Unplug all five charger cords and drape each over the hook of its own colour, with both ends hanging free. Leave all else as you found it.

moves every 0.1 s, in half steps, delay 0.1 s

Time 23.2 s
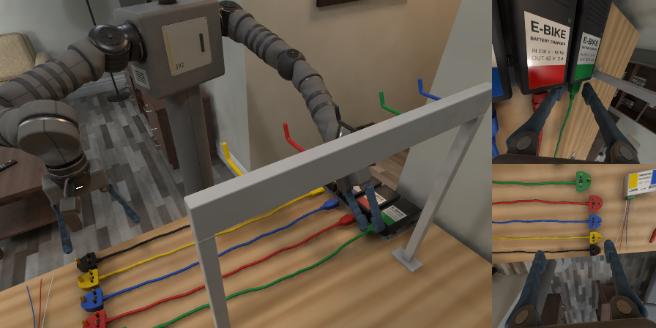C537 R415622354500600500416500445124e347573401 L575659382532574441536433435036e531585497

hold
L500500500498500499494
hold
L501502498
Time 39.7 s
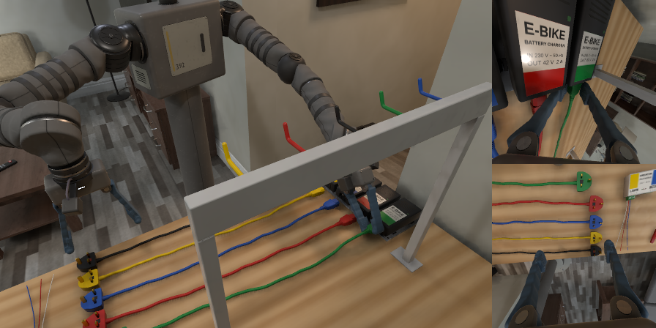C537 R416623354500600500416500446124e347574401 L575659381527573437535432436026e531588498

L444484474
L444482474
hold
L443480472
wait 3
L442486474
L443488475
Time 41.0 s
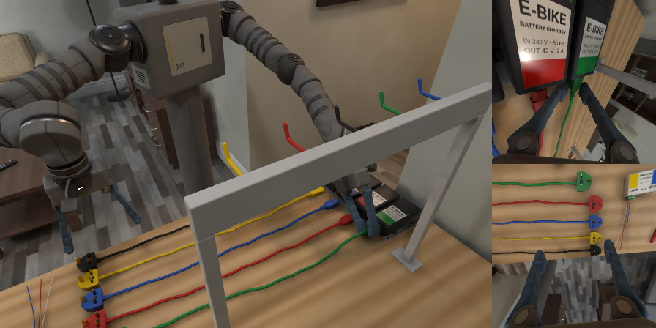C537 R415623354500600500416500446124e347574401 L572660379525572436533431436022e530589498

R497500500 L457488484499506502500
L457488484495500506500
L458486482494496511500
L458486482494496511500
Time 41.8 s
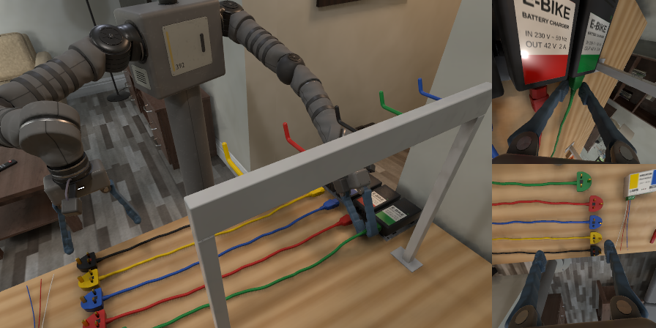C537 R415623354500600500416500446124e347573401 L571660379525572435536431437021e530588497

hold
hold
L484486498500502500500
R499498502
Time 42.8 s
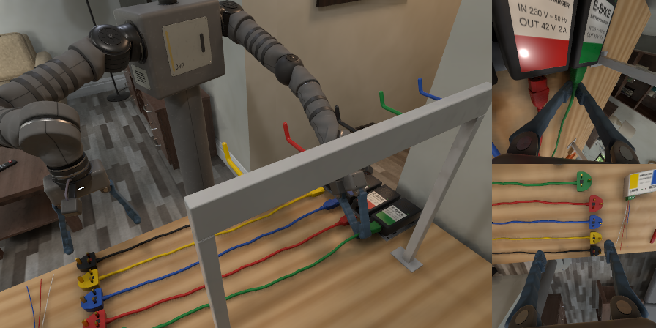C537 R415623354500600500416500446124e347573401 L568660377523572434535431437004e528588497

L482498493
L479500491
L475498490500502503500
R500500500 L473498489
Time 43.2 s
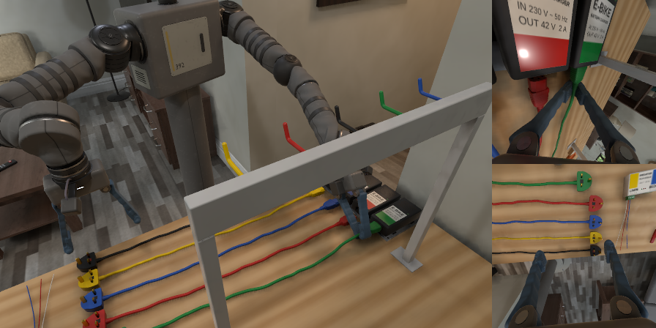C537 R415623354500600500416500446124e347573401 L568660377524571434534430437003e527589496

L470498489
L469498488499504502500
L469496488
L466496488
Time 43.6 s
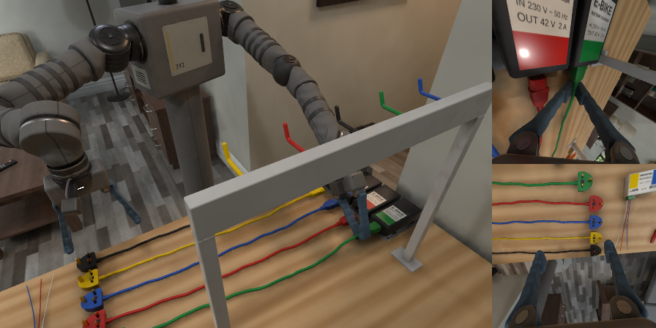C537 R415623354500600500416500446124e347573401 L567660377523572434534431437003e526589495

L464496487
L461496484498504503500
L460496483
L458496482
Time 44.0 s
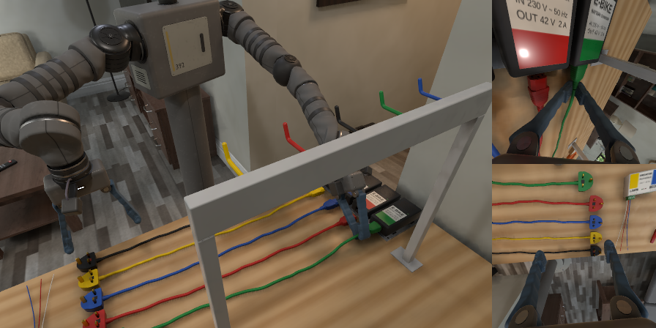C537 R415623354500600500416500446124e347573401 L567660376523571434534430437002e527589495

L457496481499504504500
L454496481
L452496480
L452496480496504505500
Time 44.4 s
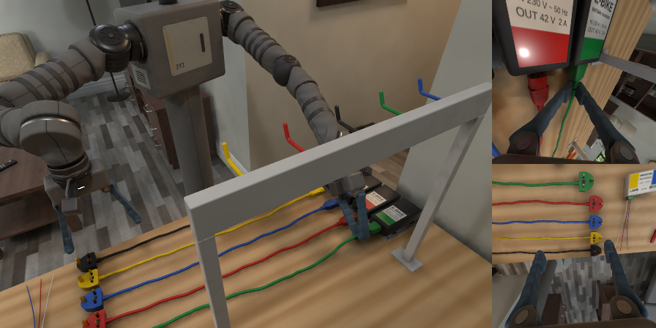C537 R415623354500600500416500446124e347573401 L567660376522572434534431437002e526589495

hold
hold
hold
hold
L455494479
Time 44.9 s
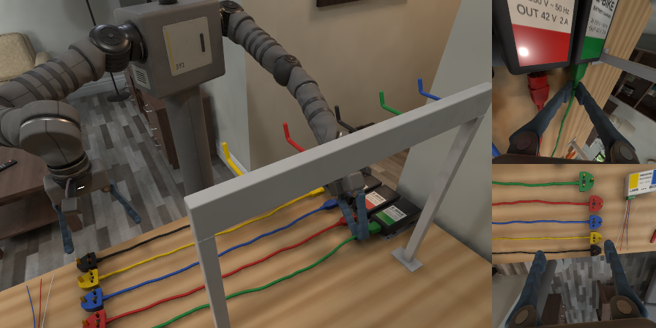C537 R415623354500600500416500446124e347573401 L566660376522571433535430437002e527589496

L453492478
L452490477
L450490476
L447488476498506503500
hold
L446486475
L444486474
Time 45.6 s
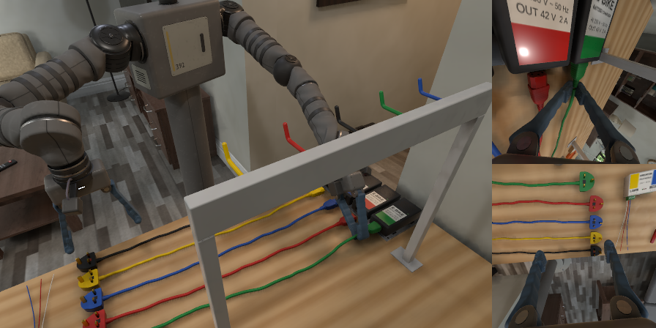C537 R415623354500600500416500446124e347574401 L566660376522571434534431437002e527589496

L443486472496506505500
L441484471
L441484471
L441484471
L441484471496506505500
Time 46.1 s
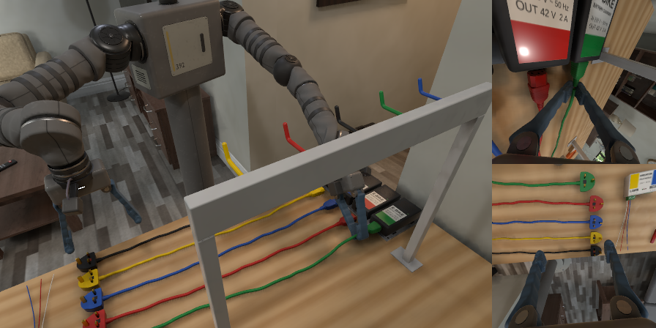C537 R416623354500600500416500446124e347573401 L566660376522572434535431437002e527589496

hold
hold
hold
L462486483500500500500
L481490495504496495500
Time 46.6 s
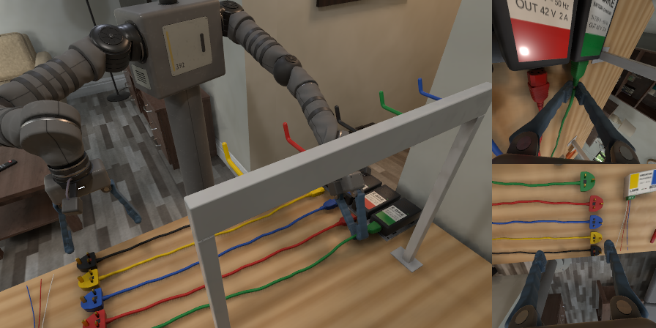C537 R415623354500600500416500446124e347573401 L566660376521572434535431437002e527589496

L502492507507490491500
L518494517509488489526
R499498502 L519492518507490491500
L516492515
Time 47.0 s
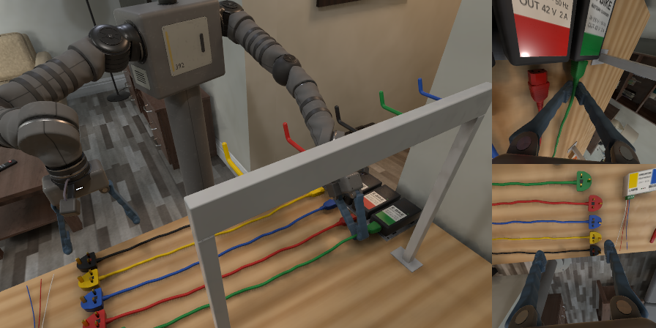C537 R415623354500600500416500446124e347574401 L566660376527573437535431436002e526588495

R499498502
hold
hold
R499500502 L502500501
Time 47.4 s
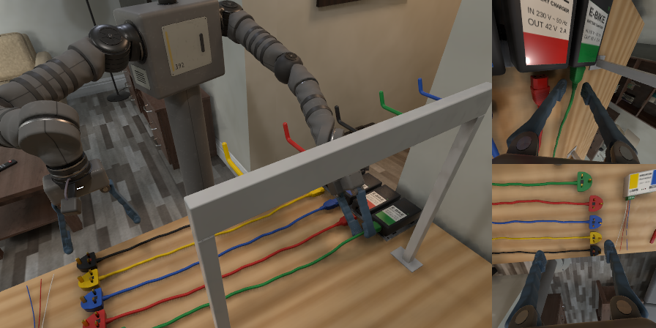C537 R415623354500600500416500445124e347574401 L569659379530573439535432436032e528587496

L512502507502500501500
L524502514502500504500
R500500500 L537502521
L541500522502502504500
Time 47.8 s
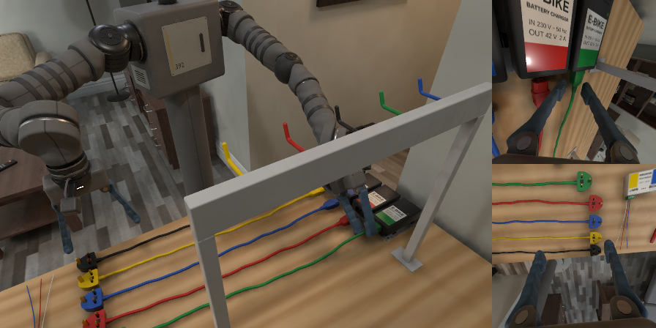C537 R415623355500600500416500446124e347573401 L571659380530574440535433435032e528587496

L532500518
hold
hold
hold
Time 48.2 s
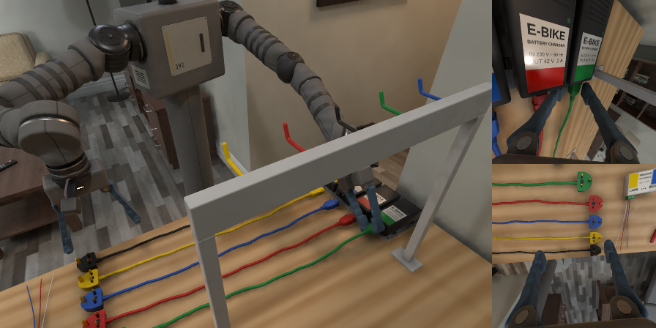C537 R415623354500600500416500446124e347573401 L575659382528575440536434434032e530587497

hold
L502502501
L503504500500500500468
hold
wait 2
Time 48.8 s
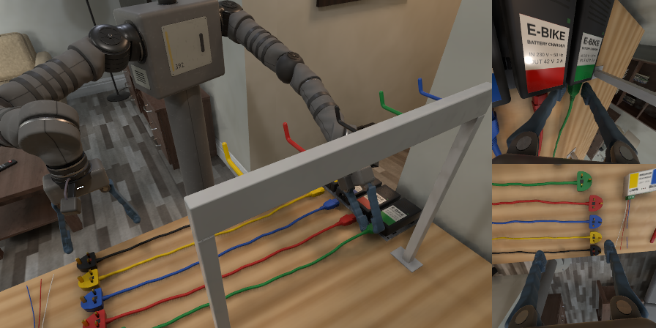C537 R415623355500600500416500446124e347573401 L575659382528575440536434434032e529587497

hold
hold
hold
hold
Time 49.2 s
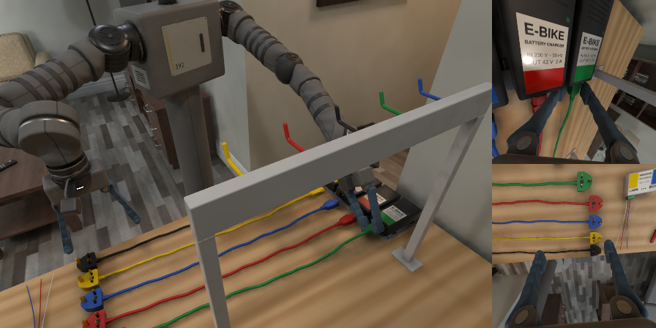C537 R415623354500600500416500446124e347573401 L575659382528574439536433435027e529588496

L490498497499500502500
L479496491495498503500
L473494486
L468494485493500505500
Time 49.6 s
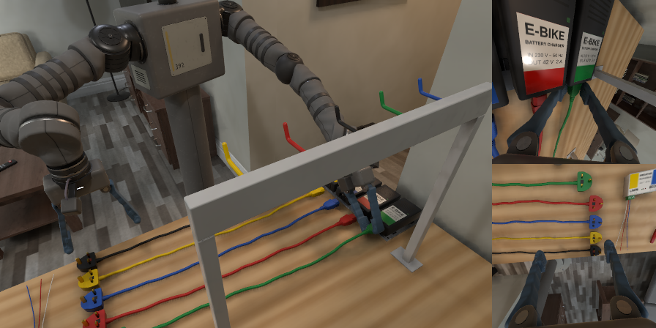C537 R415623354500600500416500446124e347573401 L575659382528574439536433435027e529588497

L465492483e504492501
L462492483
R500500500 L461492482496502505500
R500500500 L458492479493502505500
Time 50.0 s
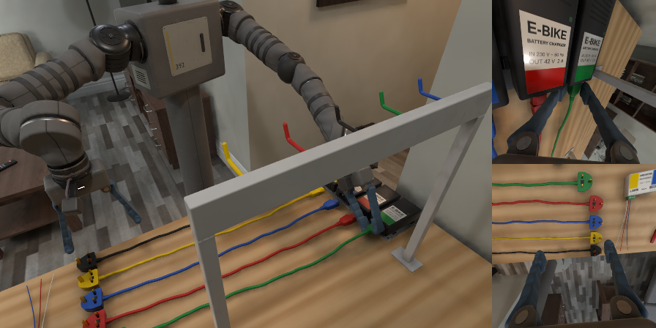C537 R415623354500600500416500446124e347573401 L575659382529573438537432437027e530587498

L456492478
L455492479493506502500
L455492479
R497500500 L458492482499510502500
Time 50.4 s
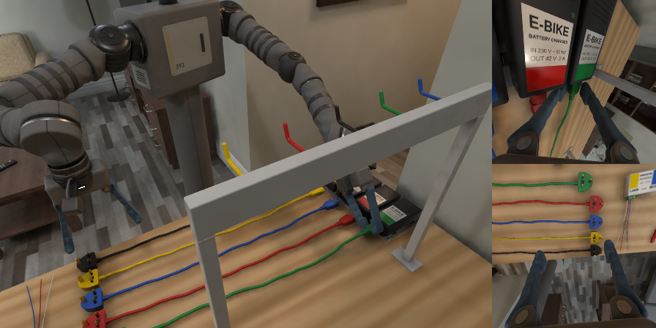C537 R415623355500600500416500446124e347573401 L575659381529571436537430439027e531587498

L458492482502508504500
L457492481503506505500
L459490480501502508500
R497500500 L459490480
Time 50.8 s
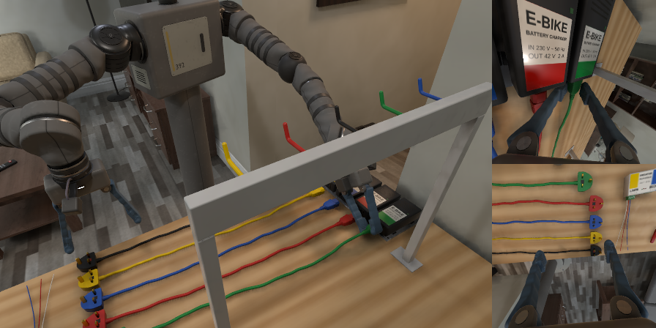C537 R415623355500600500416500446124e347573401 L574659381528572436536431437026e531587498

L461490482496502505500
hold
L461490482
hold
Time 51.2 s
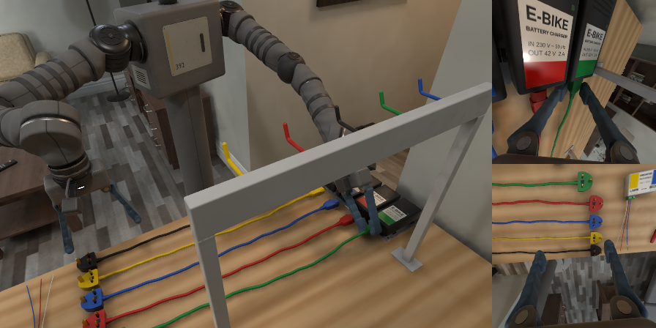C537 R415623355500600500416500446124e347573401 L574659380528572437537431438025e530587498

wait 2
L458492482
hold
L457494481
L455494479
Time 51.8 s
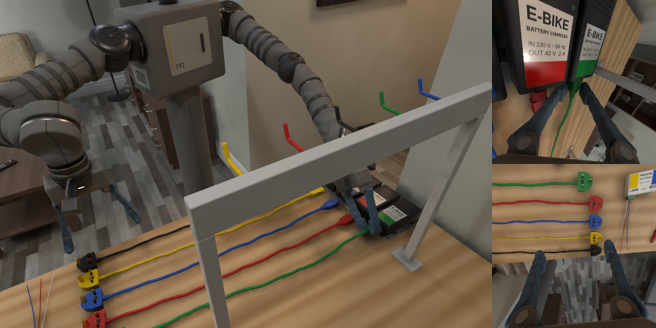C537 R415623355500600500416500446124e347573401 L574659380528572437537431438025e530587498

L453494478496506505500
hold
L451494479
hold
L495498496
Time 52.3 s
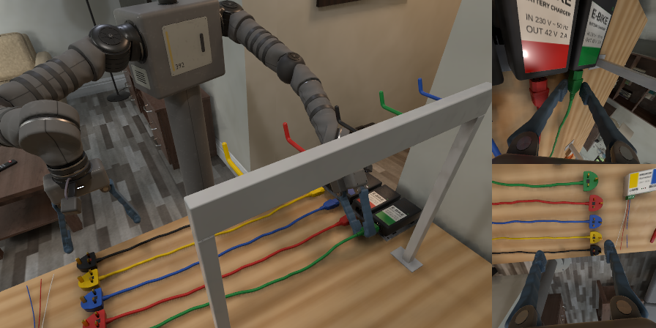C537 R414623355500600500416500446124e347573401 L567659377525572435537431438025e530588497

R503500500 L498500499
hold
L494500498
R500500500 L496498499
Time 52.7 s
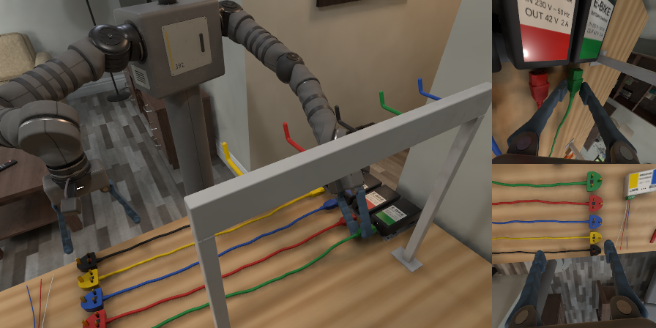C537 R415623354500600500416500446124e347574401 L567659377525572435537431438025e529587497

hold
hold
hold
hold
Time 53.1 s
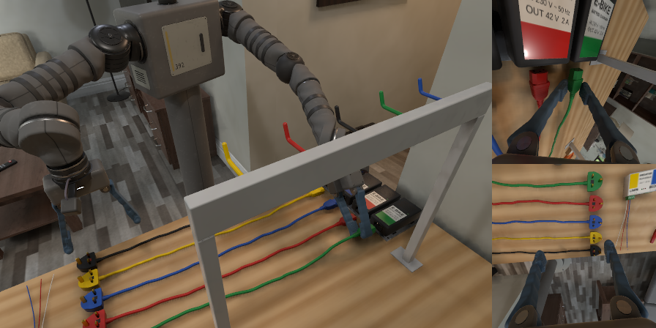C537 R415623354500600500416500446124e347574401 L566658377525572435537431438025e530587497

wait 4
R528506494500486500460 L497500498500500500515
R560512486500470500460
R600524477500446500460
R626530470500428500500
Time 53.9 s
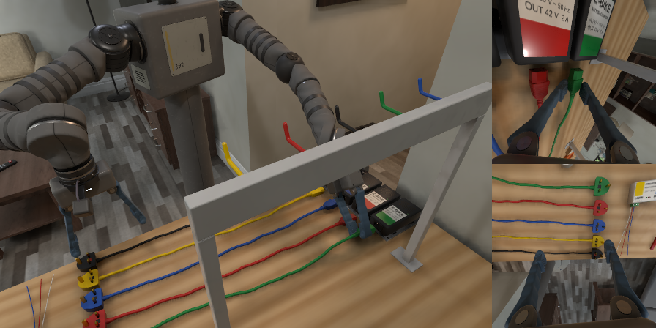C537 R420624353500600500422500438124e351575399 L566658377525572435537431438025e529587497

R643536468499412502460
R649540468497402500460e665568483 L502502501
R649546470497396500460e672566496
R647550469498394499460 L500498503
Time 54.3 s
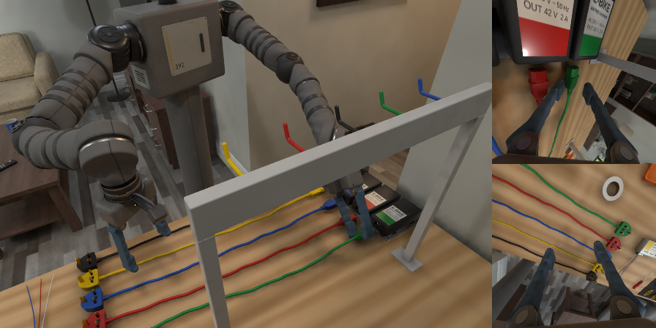C537 R442629348500600501459501409084e373585394 L566658377525572435537431438039e529587497

R646558471497394500460 L493482518
R643566471497396500475 L488462534
R634578474497404500500 L487434538505500504500e576444553
R617586475496416499500 L489414543511500506500e564430541
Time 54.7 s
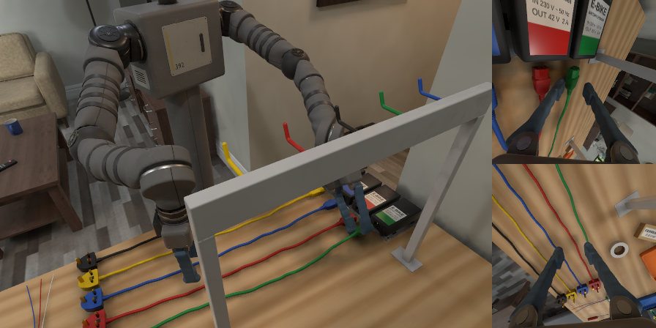C537 R465638342500600502516502401044e402592395 L565655380525572435537431438040e534585500

R586586482496440499500 L487400558521500509500e562416541
R554576487494462498500 L484396584528500512500e563410553
R527552491 L477406615534502515500e566410565
R511528493496492499500 L473420637539502516500
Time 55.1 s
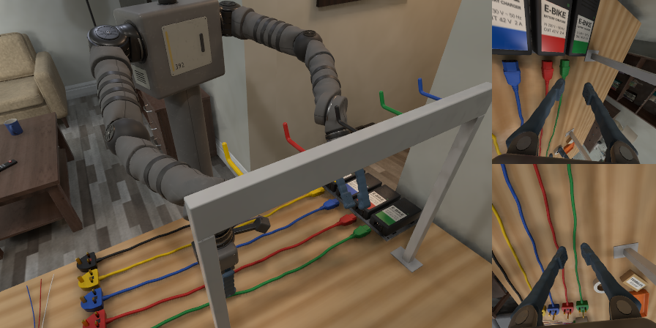C537 R479651340500600502546502411030e422591400 L563640390522579443540439432040e545573508

L469440652542500518500
L468456662545500518500
L468468666546500519500
R500502500 L466478667546500519500
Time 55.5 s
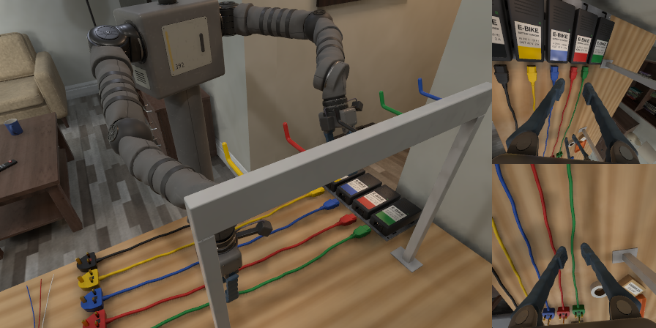C537 R480654339500600500548500412030e424591401 L559630413515591461544458421040e555561520

L468486669546500519500
L468492669543500519500
L467494663540500517500
L469498654536500516500
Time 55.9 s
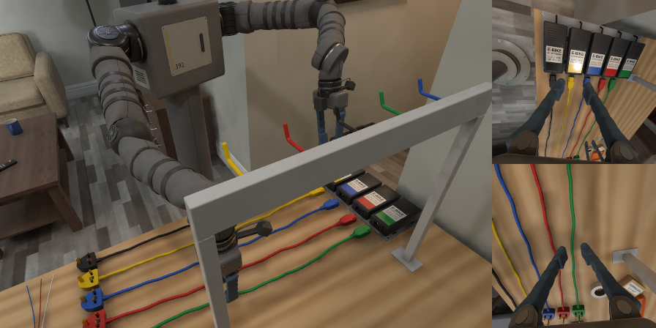C537 R480654339500600500548500412030e424591401 L554628440507598482547481414040e561553532

L474500632530500514500
L479502606523500510500
L486502568515500507500
hold
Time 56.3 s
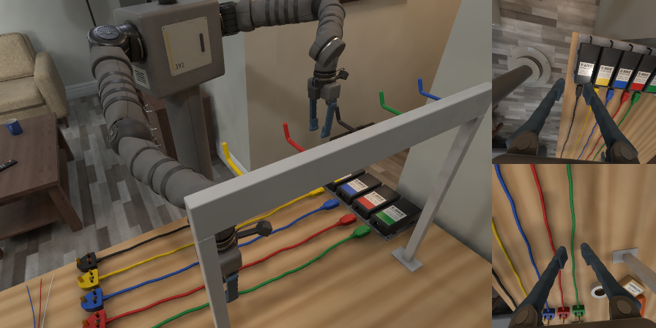C537 R480654339500600500548500412030e423591401 L551628461501600497548497412040e564549543

hold
hold
hold
hold
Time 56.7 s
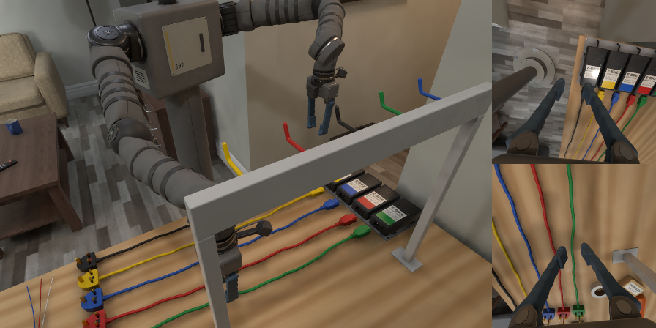C537 R480654339500600500548500412030e423591401 L550628463500600499548500412040e564549545

R498526503500512500500
R495552506500524500500
R495562506500524500500
R498554503
R500534503
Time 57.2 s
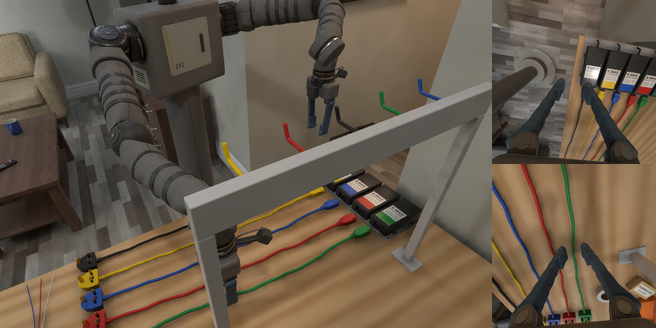C537 R479660340500600500540500408030e423594402 L550628463500600500548500412040e564549545

hold
hold
R500506500500500500470
hold
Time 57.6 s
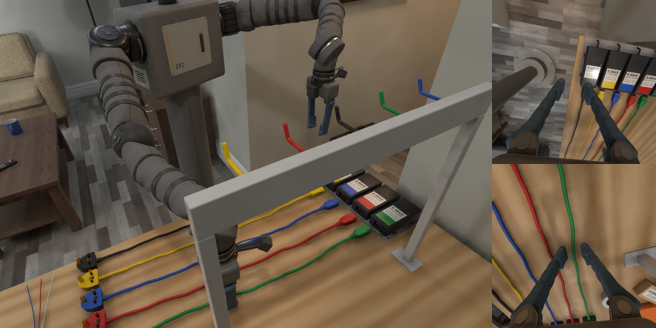C537 R479663340500600500538500407030e424595402 L550628463500600500548500412040e564549545

hold
hold
hold
hold
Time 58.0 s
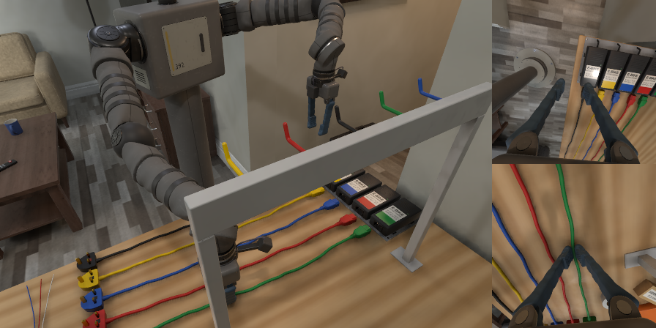C537 R479664340500600500538500407005e424595402 L550628463500600500548500412040e564549545

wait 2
R498474506
R496446512498500499500
R493410518492496491500
R490388525487494482500
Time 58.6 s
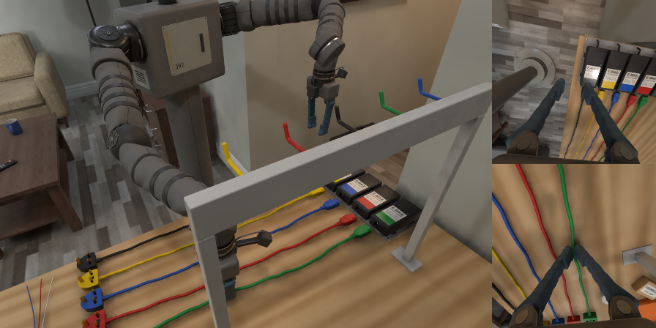C537 R479659341501600499538499407005e422596402 L550628463500600500548500412040e564549545

R489366530478492473500
R489350537472490465500
R492340542468488459500
R497336549466488455500
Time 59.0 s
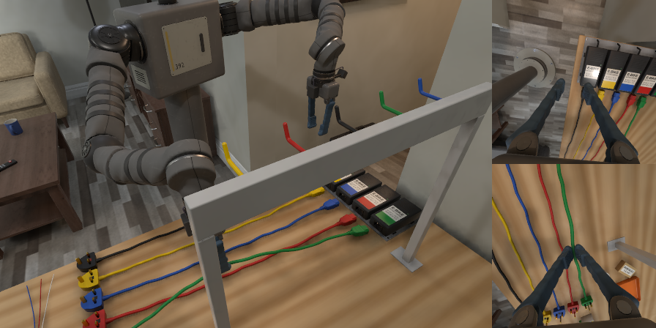C537 R478638346516598485540480410005e405601400 L550628463500600500548500412040e564549545

R503334551465490457500
R509334553463492460500
R516334557462492464500
R522336559459492468500e478482493
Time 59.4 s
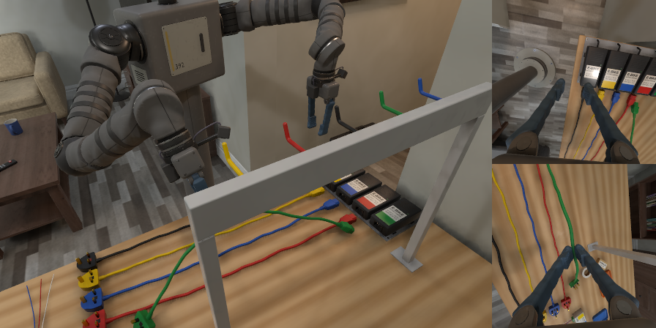C537 R478612353538586467537453419005e388601399 L550628463500600500548500412040e564549545

R537340563459494468500e506486492
R550346563457494468500e531488494
R569366560461494469500e557494496
R584388552466496473500e576498501
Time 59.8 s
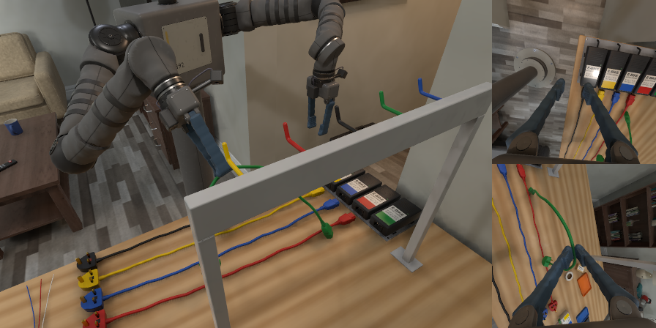C537 R484587363553569451529431434005e387599397 L550628463500600500548500412040e564549545

R586422530477496481500e582500504
R578450508486498489500
R554476497
R529490495
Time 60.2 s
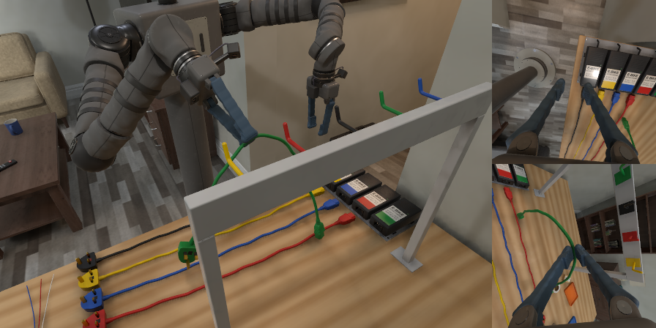C537 R497574367560557444523420444005e400598397 L550628463500600500548500412040e564549545

hold
hold
hold
hold
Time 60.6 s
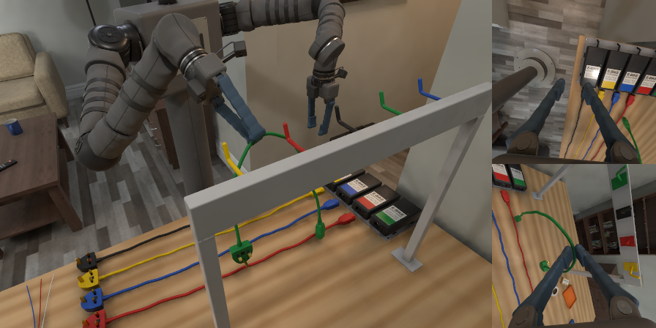C537 R500574367561556443523420445005e403597398 L550628463500600500548500412040e564549545

hold
hold
hold
R520482501
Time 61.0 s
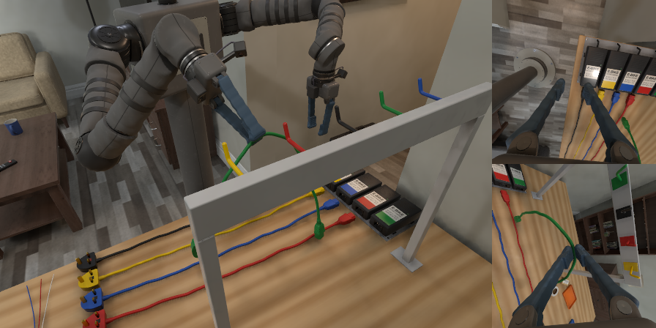C537 R500574367561556443523420445005e403597398 L550628463500600500548500412040e564549545

R544464502
R573442505
R592428507
R604418504
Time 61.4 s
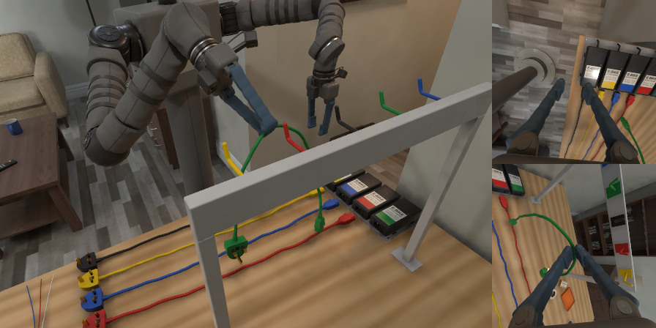C537 R507568367560556444523420445005e409594397 L550628463500600500548500412040e564549545

R611414502
R615412497
R614416489
R607428475
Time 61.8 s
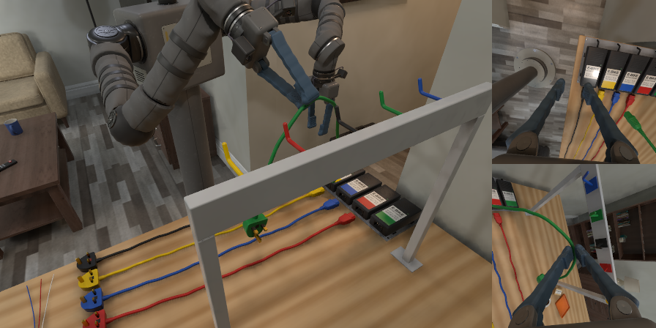C537 R525555367560557444523420444005e428581399 L550628463500600500548500412040e564549545

R594444460
R575464445
R557482435
R545498431
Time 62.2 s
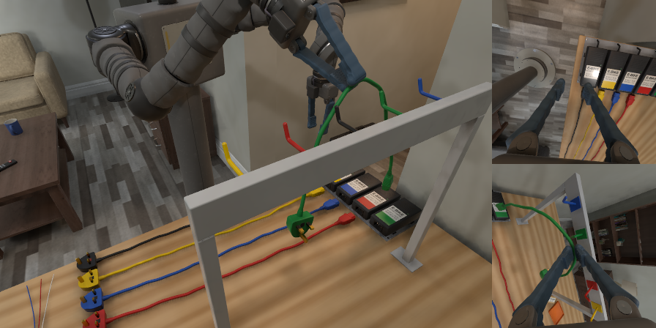C537 R540546360560557444524420444005e440568404 L550628463500600500548500412040e564549545

R538510433
R531526445
R521540458
R513548474
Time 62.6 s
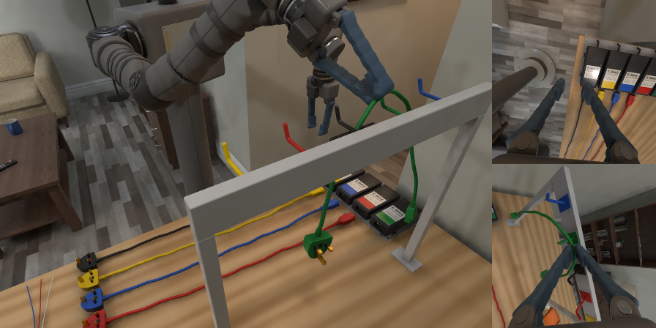C537 R546548350560557444523420444005e443563405 L550628463500600500548500412040e564549545

R506550487500500497525
R502536494
hold
hold
